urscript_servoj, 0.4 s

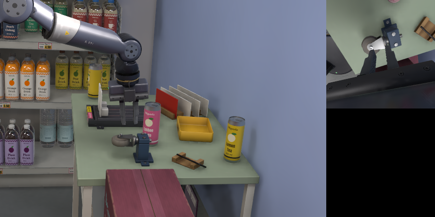R joints 6 50 56 2 67 105, 659 -54 130, 12 2 -99, 92 -38 11, 24. Torso joints 515. Base. Camera -78 -1360 712, 51 79 -34, 85 -52 8
servoj([0.1041, 0.8747, 0.9841, 0.0391, 1.1620, 1.8382])
rq_move(200)
set_torso([0.515])
set_base([0.000, 0.000, 0.0000])

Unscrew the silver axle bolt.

servoj([0.0833, 0.8894, 0.9777, 0.0146, 1.2217, 2.4144])
